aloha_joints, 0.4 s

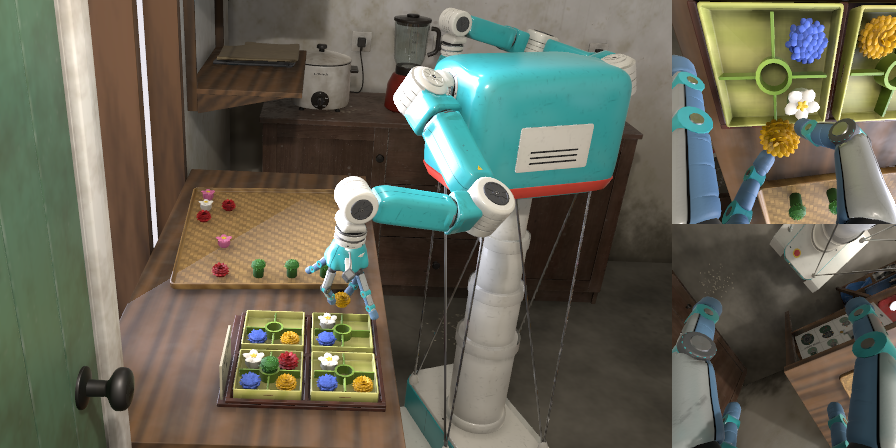R joints 91 19 -57 98 93 -105 7, 353 21 280, 0 0 -100, 0 100 0, 126, tips 0 -73 123, 72 0 123, 0 72 123, -72 0 123. L joints -61 -2 85 108 -113 100 29, -257 545 79, 11 5 -99, -44 90 0, 30, tips 0 21 123, 90 0 114, 0 -22 123, -91 0 113. Torso joints 472. Base. Camera -1352 978 792, 84 -32 -43, -33 -94 5
[-1.072, -0.037, 1.489, 1.893, -1.966, 1.745, 0.505, 0.23, 0.000, 0.021, 0.123, 0.090, 0.000, 0.114, 0.000, -0.022, 0.123, -0.091, 0.000, 0.113, 1.582, 0.337, -1.003, 1.713, 1.616, -1.835, 0.117, 1.00, 0.000, -0.073, 0.123, 0.072, 0.000, 0.123, 0.000, 0.072, 0.123, -0.072, 0.000, 0.123, 0.472, 0.000, 0.000, 0.000]

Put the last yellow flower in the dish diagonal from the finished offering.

[-1.076, -0.031, 1.577, 1.670, -1.990, 1.735, 0.269, 0.12, 0.000, 0.020, 0.123, 0.093, 0.000, 0.110, 0.000, -0.019, 0.122, -0.093, 0.000, 0.111, 1.582, 0.337, -1.003, 1.713, 1.616, -1.835, 0.117, 1.00, 0.000, -0.073, 0.123, 0.072, 0.000, 0.123, 0.000, 0.072, 0.123, -0.072, 0.000, 0.123, 0.471, 0.000, 0.000, 0.000]
